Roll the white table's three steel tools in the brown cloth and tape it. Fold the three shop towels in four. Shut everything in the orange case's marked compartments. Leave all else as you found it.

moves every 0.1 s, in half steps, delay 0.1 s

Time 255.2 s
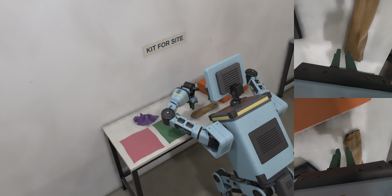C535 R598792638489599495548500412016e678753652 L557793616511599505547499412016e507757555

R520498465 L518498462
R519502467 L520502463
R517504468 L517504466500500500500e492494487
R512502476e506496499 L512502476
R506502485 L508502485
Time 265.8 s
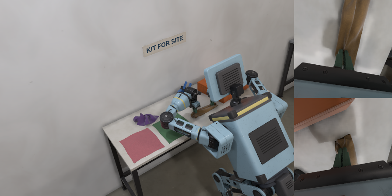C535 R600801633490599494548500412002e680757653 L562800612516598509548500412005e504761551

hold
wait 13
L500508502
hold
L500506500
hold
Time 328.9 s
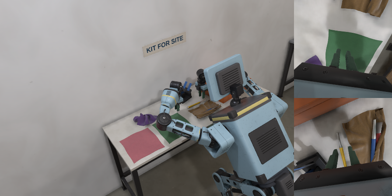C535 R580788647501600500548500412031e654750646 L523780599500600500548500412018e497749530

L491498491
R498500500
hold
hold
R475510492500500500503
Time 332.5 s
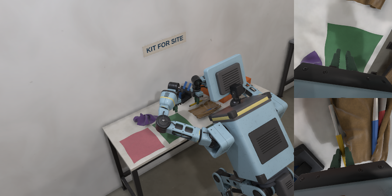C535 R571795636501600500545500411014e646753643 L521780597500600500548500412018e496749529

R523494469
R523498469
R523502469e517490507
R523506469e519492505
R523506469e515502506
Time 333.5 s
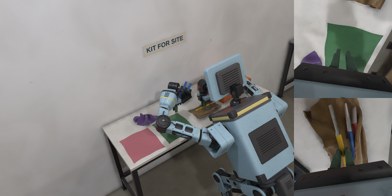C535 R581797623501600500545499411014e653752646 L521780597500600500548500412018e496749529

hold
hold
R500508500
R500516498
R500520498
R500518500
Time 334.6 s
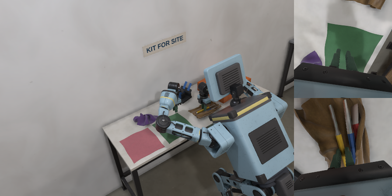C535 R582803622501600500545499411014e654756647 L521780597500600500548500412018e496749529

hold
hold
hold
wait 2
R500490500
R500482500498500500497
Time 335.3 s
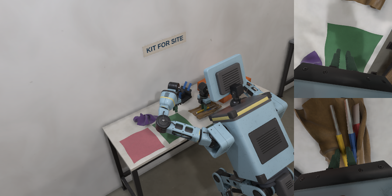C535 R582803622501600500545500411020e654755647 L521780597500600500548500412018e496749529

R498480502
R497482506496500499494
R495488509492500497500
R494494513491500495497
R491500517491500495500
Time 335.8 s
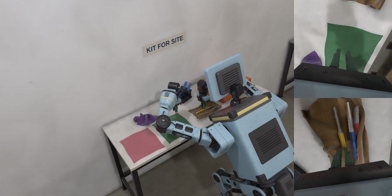C535 R581799624502600496545495411005e653754647 L521780597500600500548500412018e496749529

R492504515491500495500
R494512511492500497500
R497516508494500497500
R499516506
R500516502
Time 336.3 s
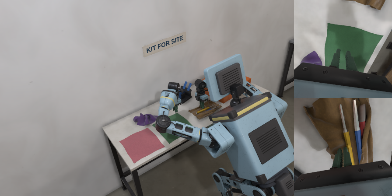C535 R579802627506599489545487411005e651758646 L521780597500600500548500412018e496749529

R500512500
R500508500
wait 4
R500502500
R500504500
hold
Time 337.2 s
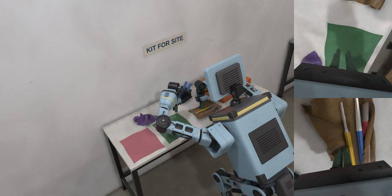C535 R579804627506599489545488411005e651759646 L521780597500600500548500412018e496749529

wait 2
R500504498500500500505
R501504496
R503504496500500500505
R503504494
R503504494500500500505
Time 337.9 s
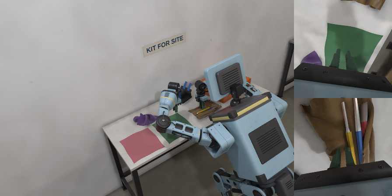C535 R579803626506599490545488411015e651758647 L521780597500600500548500412018e496749529

R503504492
R503502494498500500506
R503502492
R503504494500500498505
R503504492
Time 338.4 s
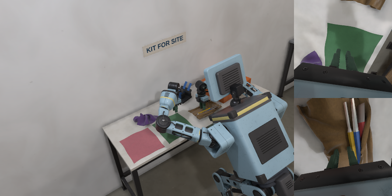C535 R580803625506599489545488411026e652758647 L521780597500600500548500412018e496749529

R503504494500500500506
R503504492
R503504494498500500505
R503502492
R503504494
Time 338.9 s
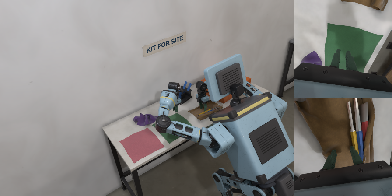C535 R581803624506599490545488411042e652758647 L521780597500600500548500412018e496749529

hold
hold
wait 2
R506482499500500500495 L517506495500502502500
R514462502500498500491 L534510489500504502500
R524454504502498502500 L546512489500504500500
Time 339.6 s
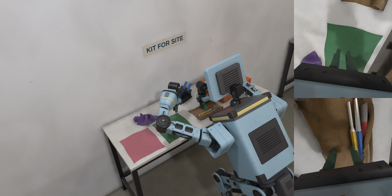C535 R581802623506599490545488411038e653758647 L522780596500600500548500412018e496749529

R530462505504500503497 L550514493500504498500
R538472506508500503500 L553516498
R544476505508500503497 L555516500500500500500e507492517
R548480503508500503500 L556516503
R550484502506500503496 L556516505
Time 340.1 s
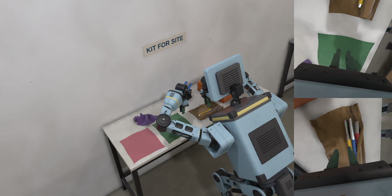C535 R590792624503600495546494411027e661752649 L536784595500600500546500411018e498749533

R552490502506500501500 L558518507
R556494503504500501500 L559518509
R559500499504500501500 L561518509
R559504499502500500496 L561518511
R555506498e554502504 L555518510e523494538
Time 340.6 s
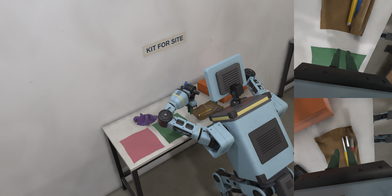C535 R606790625500600500546500411019e678752652 L553789597500600499546500411018e503748544

R547508499e548502501 L547516509e519494531
R533506499 L531510507e513496520
R520506499 L519506505
R510502500
hold
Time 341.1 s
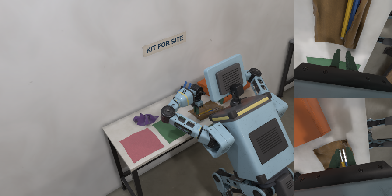C535 R616792625500600500546500411019e685753652 L562792599500600499546500411018e506747550

L500500500
hold
R500504498500500500492
R505516495
R511528492500500500489
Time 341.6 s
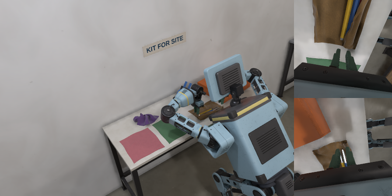C535 R616793624501600500546499411011e686753652 L563792599500600499546500411018e506747550

R514534490
R512534490
R507528495
R502520498
R500518500
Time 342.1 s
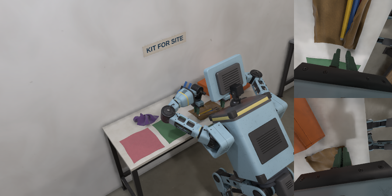C535 R619801622501600500546500411004e688758653 L563792600500600499546500411018e506747550

R500518500
R500512500
R500504500500500500497
hold
R500500500500500500505
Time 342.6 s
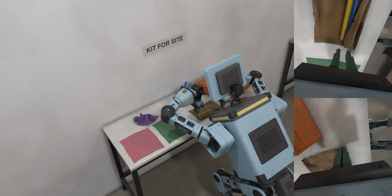C535 R619803622501600500546500411000e688759653 L563792600500600499546500411018e506747550

R500500500500500500506
hold
hold
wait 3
R500502500
hold
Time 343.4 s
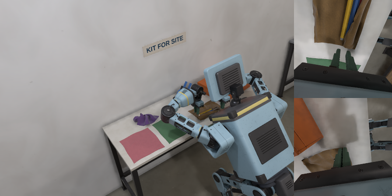C535 R619803622501600500546500411002e688759653 L563792600500600499546500411018e506747550

R500504500
hold
hold
R500502500
R503502496
R505502493
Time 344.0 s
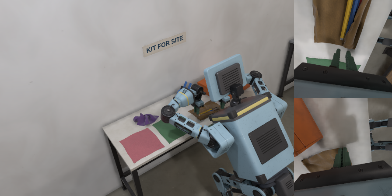C535 R619804622501600500546500411002e688759653 L563792600500600499546500411018e506747550

R506502487
R508502485
R509502483
R509502481
R509502479
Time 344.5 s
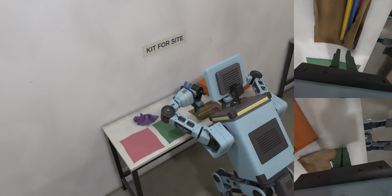C535 R621804618500600500546500411002e689759653 L563792600500600499546500411018e506747550

R511502481
R511502481
R509502481
R509502479
R509502479
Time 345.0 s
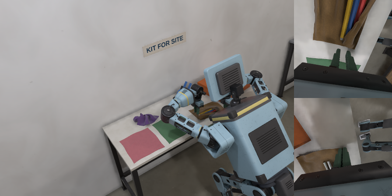C535 R623804614500600500546500411002e689759653 L563792600500600499546500411018e506747550

R509502481
R508502485
R506502489
hold
hold
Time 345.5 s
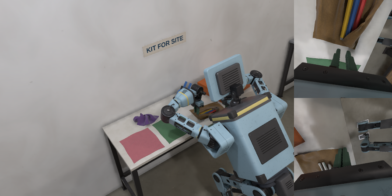C535 R625804610500600500546500411002e688758653 L563792599500600499546500411018e506747550

hold
hold
hold
hold
R502482500500498500510
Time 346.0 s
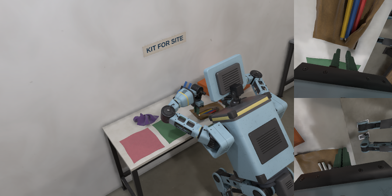C535 R625804610500600500546500411002e688758653 L563792600500600499546500411018e506747550

R500462500500498500516
R494452499
R488456496
R490472498
hold
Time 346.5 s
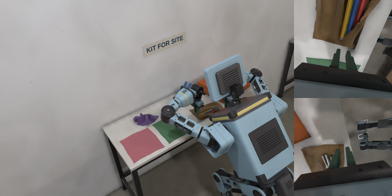C535 R624794610500600500547500412018e687754652 L563792599500600499546500411018e506747550

hold
hold
hold
hold
hold
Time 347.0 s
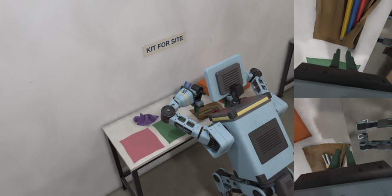C535 R624794610500600500547500412018e686753652 L563792600500600499546500411018e506747550

hold
R474500500497500510500 L491500495502500500497
R445498502491500519500e490506502 L479500491
R433500502489500521500 L474498488500500500496
R433504502489502521500 L474498488500500500494
R435508500491500519500 L476500488
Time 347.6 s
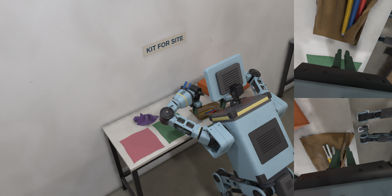C535 R613794610489599494547500411018e684754652 L559792597500600500546500411007e504747547

R441512499494500515500 L476500488
R456518499494500511500 L476498488
R472520500497500508500 L479498491
R488516500 L487500494
R498512500 L492500497498502500503
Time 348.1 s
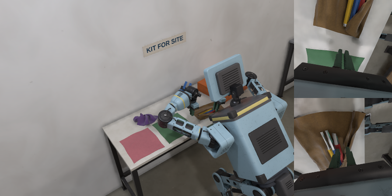C535 R601798610478597489546500411018e678761653 L552792594500600501546501411007e500749540

L496500497498500500503
L500500500500500500496
L500500500
hold
hold
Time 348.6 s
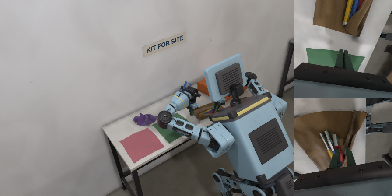C535 R601799610478597489546500411018e678761653 L552792594500600500545500411003e500749540

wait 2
R498502500
hold
R498504500
hold
R500504498
R502502500
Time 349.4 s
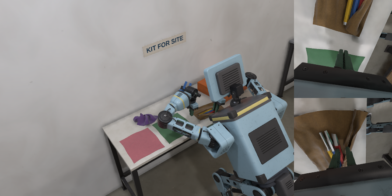C535 R600800610478597489546500411018e678761653 L552792594500600500545500411003e500749540

R508504503
R511504506
R513504506
R513506506
R513506506
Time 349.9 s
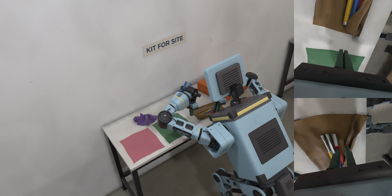C535 R603800611478597489547501412018e680762654 L552792594500600500545500411003e500749540

R511506506
hold
hold
hold
R510492498499504496500
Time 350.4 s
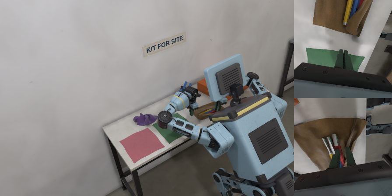C535 R604800611478597489547501411018e683762654 L552792594500600500545500411003e500749540

R519480495501506492500
R529478492504510488500
R536484489504516484500
R542490488505520483500
R547494487507520481500
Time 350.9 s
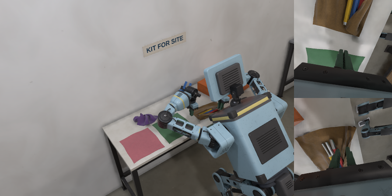C535 R611795610486599493537499407018e683758653 L552791594500600500545500411003e500749540

R545496487507522481500
R543500486505522483500
R535504485504520486500
R528508486503520492500
R522510487501518496500
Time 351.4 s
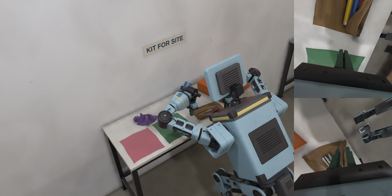C535 R622795606500600500518500402018e683752652 L552792594500600500545500411003e500749540

R518510491498516498500
R511508494500510500500
R505504497500506500500e506494499
R502502498
hold
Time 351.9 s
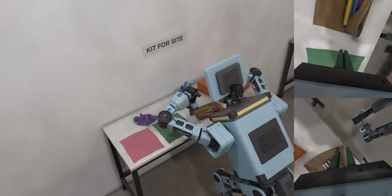C535 R625797604501600499508499400018e685751652 L552791594500600500545500411003e500749540

R500500500
hold
R500502500
R498516500
R496530497
R498532498
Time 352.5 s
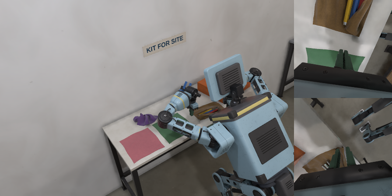C535 R625800604501600499508499400018e685752652 L552791594500600500545500411003e500749540

R500524500
R500512500
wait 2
R500502500
hold
R500504500
hold
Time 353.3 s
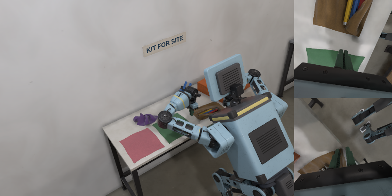C535 R625804604500600500508500400018e684755653 L552792594500600500545500411003e500749540

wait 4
R500506502500500500495
R499504504
R499504506498500500487
R499504508
R501504506
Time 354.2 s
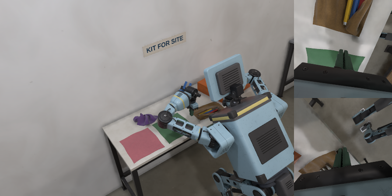C535 R625804605500600499508499400002e685755653 L552792594500600500545500411003e500749540

R501504506
hold
hold
R500504502
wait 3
R499488506500494498500 L504496501
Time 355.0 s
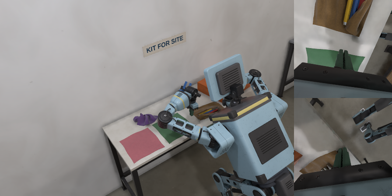C535 R625804606500600499508499400002e686755653 L552791594500600500545500411003e500749540

R498470510500488498500 L506494503
R496460514502486500500 L508492503
R495458517502486500500 L508490503
R494458523500484500500 L508490503
R492460527500482500500 L508492503
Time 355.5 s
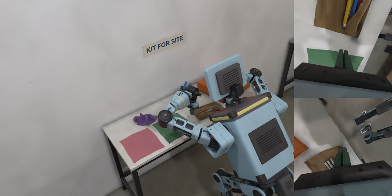C535 R624795609501600500518500402002e687752652 L553789595500600500545500411003e501748542

R489464531500480500500 L508492503
R487466534500480500500 L505490505
R486474538500480500500 L505490505
R484482538500480500500e502492498 L508492503
R484488536500482500500e505486497 L508492503
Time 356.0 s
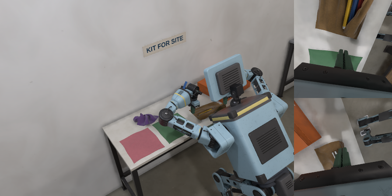C535 R621787617501600500534500406002e687751652 L555787596500600500545500411003e502747543

R487490532502486500500e507480495 L506494503
R490496523502490500500e507486497 L504496501
R494498513500492500500e500494498 L502498500
R497498508e500500500
Re498500500
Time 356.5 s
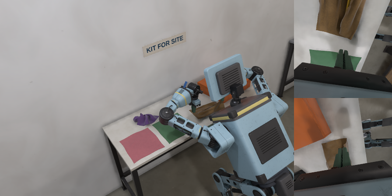C535 R618785625501600500546500411002e687748651 L556786596500600500545500411003e503746544

hold
hold
L500500500
hold
hold
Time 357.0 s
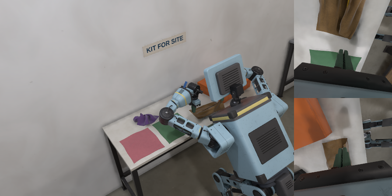C535 R618785625501600500546500411002e687748651 L556786596500600500545500411003e503746544

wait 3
R496502516503500496500 L500498502500500500505
R489504531505500491500 L501496504
R486508538506500489500e478486497 L501496504
R486512536505500491500e485478494 L499496504500500500503
R487516532505500495500 L499496504
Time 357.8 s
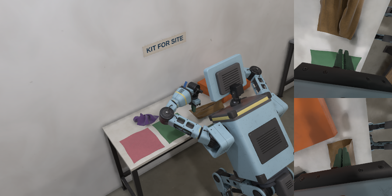C535 R615786632508600503546499411002e684746650 L556785597500600500545500411008e504745545

R487522530 L501496504
R490530525 L501496504
R493534519 L499496504500500500503
R497536510 L499496504
R500536502 L499498504
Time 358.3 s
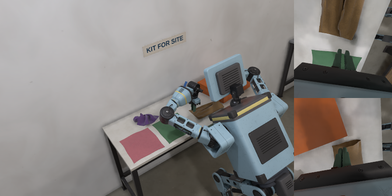C535 R613794638509600505546500411002e682750651 L556784598500600500545500411011e504745545

R500534498 L499498504
R503530496 L499498504
R503522494
R503514496 L502498502
hold
